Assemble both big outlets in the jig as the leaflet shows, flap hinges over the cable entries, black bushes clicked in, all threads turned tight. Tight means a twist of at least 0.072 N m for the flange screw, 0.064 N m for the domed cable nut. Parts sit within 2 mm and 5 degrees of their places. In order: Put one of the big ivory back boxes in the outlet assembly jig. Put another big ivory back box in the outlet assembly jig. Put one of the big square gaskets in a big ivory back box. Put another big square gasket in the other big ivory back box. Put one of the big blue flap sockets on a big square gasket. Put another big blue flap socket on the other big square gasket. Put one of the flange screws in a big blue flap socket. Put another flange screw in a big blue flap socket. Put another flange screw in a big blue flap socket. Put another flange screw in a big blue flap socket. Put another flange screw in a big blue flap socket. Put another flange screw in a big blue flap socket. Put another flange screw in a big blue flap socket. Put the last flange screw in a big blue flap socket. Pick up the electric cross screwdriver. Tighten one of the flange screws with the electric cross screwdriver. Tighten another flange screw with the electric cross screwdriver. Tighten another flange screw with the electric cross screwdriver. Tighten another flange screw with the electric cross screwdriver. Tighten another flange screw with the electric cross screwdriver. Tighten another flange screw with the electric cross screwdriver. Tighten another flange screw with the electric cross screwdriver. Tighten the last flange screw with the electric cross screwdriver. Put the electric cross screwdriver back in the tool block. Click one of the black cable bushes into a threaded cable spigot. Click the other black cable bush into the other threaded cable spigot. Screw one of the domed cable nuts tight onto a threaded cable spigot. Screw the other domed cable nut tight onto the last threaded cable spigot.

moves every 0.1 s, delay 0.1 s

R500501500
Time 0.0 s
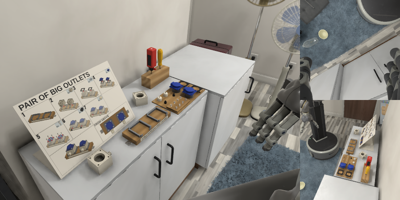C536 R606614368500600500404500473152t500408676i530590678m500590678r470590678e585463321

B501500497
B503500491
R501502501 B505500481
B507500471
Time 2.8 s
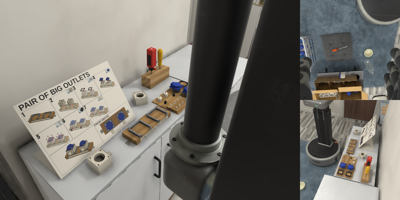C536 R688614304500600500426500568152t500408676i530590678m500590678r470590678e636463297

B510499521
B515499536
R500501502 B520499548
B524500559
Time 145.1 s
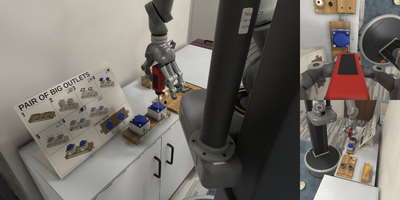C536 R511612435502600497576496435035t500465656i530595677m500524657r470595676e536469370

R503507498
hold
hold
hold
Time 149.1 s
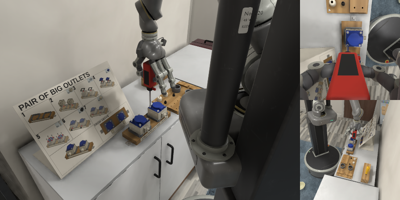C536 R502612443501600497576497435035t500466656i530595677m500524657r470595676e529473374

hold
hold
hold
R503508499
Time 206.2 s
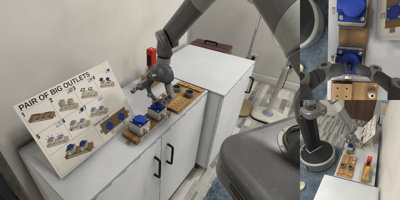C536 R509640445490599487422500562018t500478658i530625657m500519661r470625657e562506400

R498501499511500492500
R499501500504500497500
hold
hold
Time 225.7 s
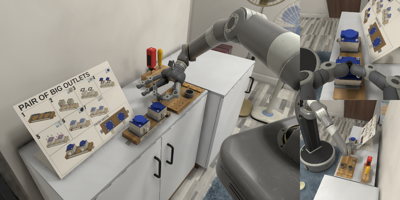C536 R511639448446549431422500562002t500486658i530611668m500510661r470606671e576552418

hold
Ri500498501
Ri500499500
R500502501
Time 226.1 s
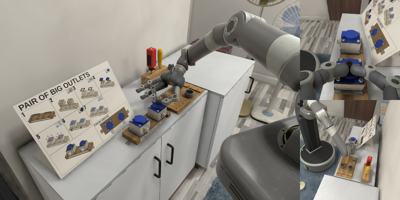C536 R511642446446547431421500562002t500486658i530606671m500510661r470606671e576554418

hold
hold
hold
hold
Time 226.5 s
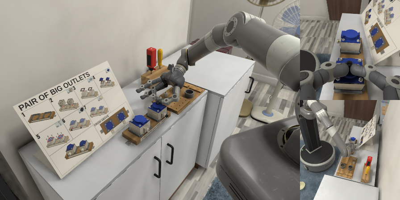C536 R511642446446547431421500562002t500486658i530605671m500510661r470606671e576555418

hold
Rt500502499m500496498
Rt500501500m500498500
Rt500499500m500501500
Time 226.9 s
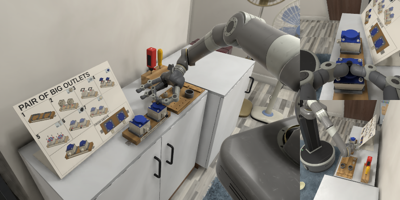C536 R511642446446547431421500562002t500485658i530605671m500510661r470606671e576555418

Rt500498500m500503500
Rt500496500m500504500
Rt500493500i500507496m500509500r500507496
Ri500512492r500513492
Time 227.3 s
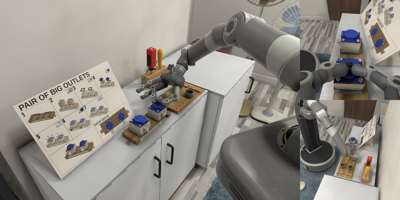C536 R511642446446547431421500562007t500483658i530605671m500513661r470606670e576555418

Ri500513491r500514490
Ri500512491r500511492
Rr500507494
Ri500505496
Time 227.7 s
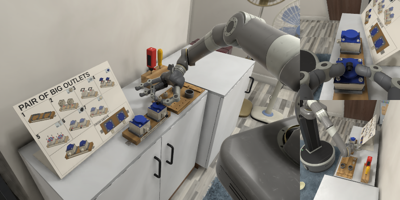C536 R511642446446547431421500562018t500478658i530621660m500520661r470622660e576555418

Rr500502498
R500500500i500502498r500503497
R500498500503500498500
R499495499507500494500
R498495498513500489500r500504496
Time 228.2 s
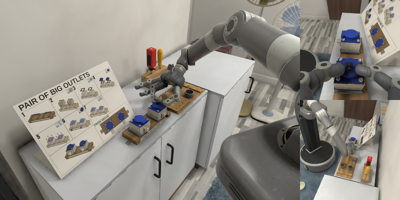C536 R511642446446549432421500562019t500478658i530624657m500520661r470622659e576553418

R498497497518500485500
R498498497521500483500
R498498498522499483500
R498498498522499483500
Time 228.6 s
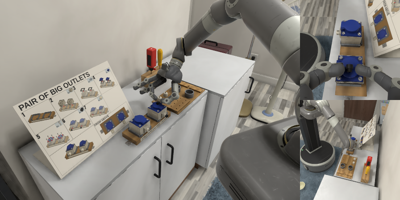C536 R510641445459574447422501562019t500478658i530625657m500520661r470622659e571528413

R498499497522500483500
R497500497522500483500
R497500497522499483500
R497500497521499483500
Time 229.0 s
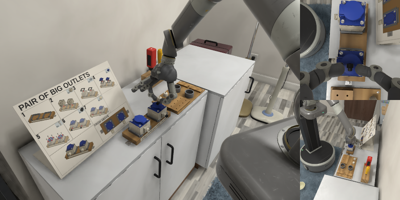C536 R510640445480595475422500563019t500478658i530625657m500520661r470622659e558507400

R497500497518499486500
R498500499510499492500
hold
R501502501501500499500
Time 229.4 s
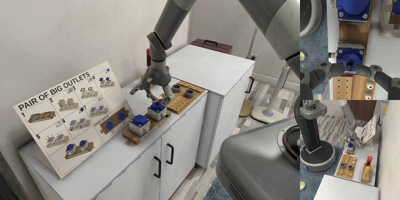C536 R509640444499600499422500562019t500478658i530625657m500520661r470622659e544499387

hold
hold
R498507499500498499500
R498512498500496499500t500505500m500495500r500503497
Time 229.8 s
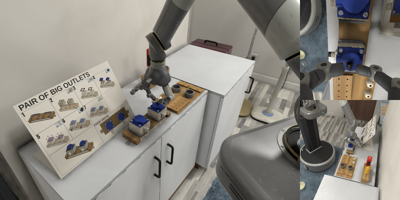C536 R509640444500600500422500562019t500478658i530625657m500520661r470622659e543499387

R498509498m500494500
Rm500494499
Rt500504499m500494499r500503497
Rt500504500m500494500
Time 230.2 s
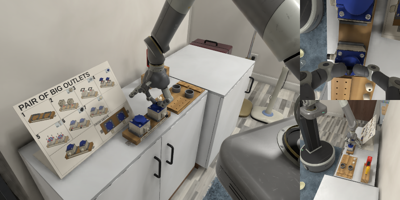C536 R509643444501600500419501559010t500482658i530625657m500515661r470621660e541501387

Rm500495500
Rt500500499i500499501m500498498
Rt500502497i500495505m500495496r500501499
R500501500i500493506r500496503
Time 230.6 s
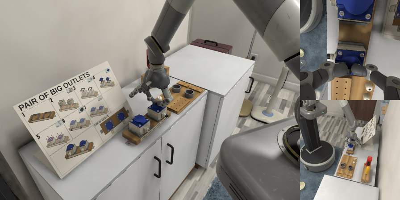C536 R509643444501600500419501559006t500483659i530625657m500512661r470621661e541501387

R501494499t500504498i500493506m500494497r500494504
R503487497500499500500i500492506r500495504
R513487486500493500500i500492506r500498501
R524491472500485500500i500492506
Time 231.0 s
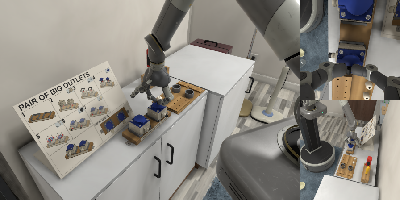C536 R509640443501600500419501559006t500483658i530617664m500512660r470611668e542499386

R533496461500471500500i500492505
R537500453499459500500
R532506451499455500500i500496502r500504497
R522511454499456500500i500495502
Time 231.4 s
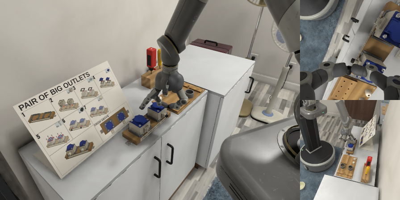C536 R523637427500600500402500520006t500483658i530607670m500512660r470606671e553487381

R500516467499460499500
R479520481499463499500i500495502e487509504
R461524492499461499500e478518510
R451526498500460500500e476524513
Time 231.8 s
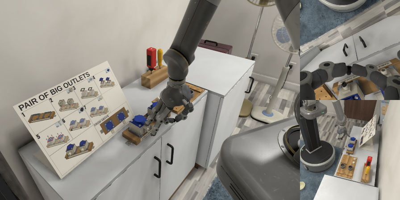C536 R524643412500600500410500457006t500483658i530601673m500512660r470606672e555487381

R458525495500471500500e477522509
R471521490500485501500e481515502
R486512492500494501500
hold
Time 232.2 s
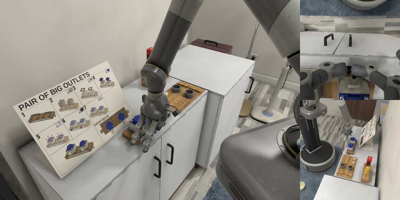C536 R506654409501600499437500422006t500483658i530600673m500512660r470606672e544498386

hold
R501501500
hold
R498501500
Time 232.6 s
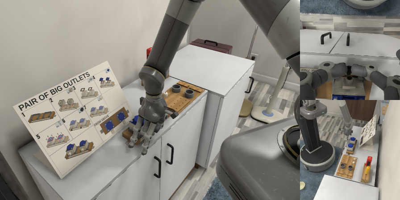C536 R505655408500600500438500421006t500483658i530600673m500512660r470606672e543498386

R497501501
R497501502
R497502502
R497501503
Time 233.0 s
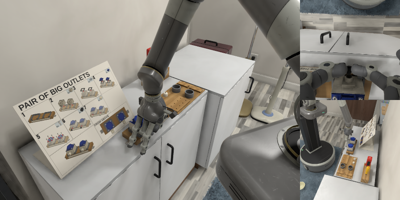C536 R504655409500600499438500421006t500483658i530600673m500512660r470606672e542499386

R496501503
R497501503
R497501502
hold
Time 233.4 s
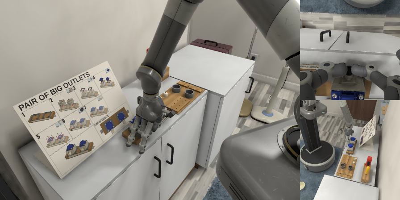C536 R503655410500600499438500421006t500483658i530600673m500512660r470606672e542500386

hold
hold
Rt500508496i500504499m500487493r500507495
Rt500515491i500504498m500477485
R499500500t500520486i500501500m500469477r500505496
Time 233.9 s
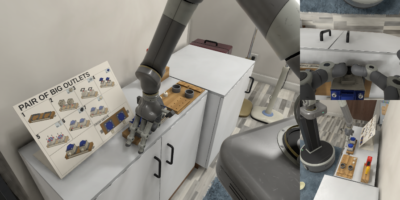C536 R502655410500600500438500421006t500483658i530602673m500512660r470607671e542500386

Ri500496502r500503498
R498501502t500521486i500494503r500502499
R496502503i500494503r500502499
R496501503i500495502
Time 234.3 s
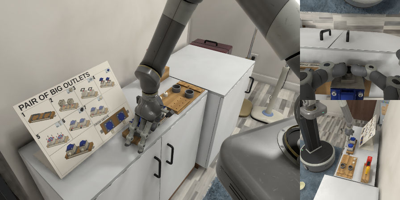C536 R502655410501600499438500421006t500483659i530599674m500512660r470608670e542500386

R494501505
R492501506
R490501508
R488501509
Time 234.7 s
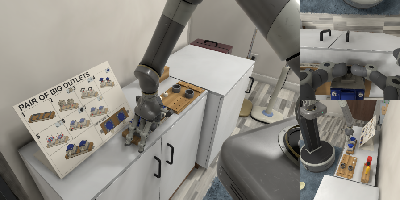C536 R502654410501600499438500422006t500483659i530595676m500512660r470608671e542500387

R488501510
R488501509
R486501510
R485501512
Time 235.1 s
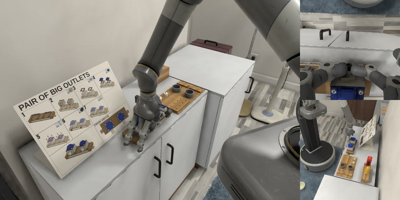C536 R501654411502600498438500422006t500483659i530595676m500512660r470608671e541501387

R499502501500500500500
R499502501501500501500
hold
hold
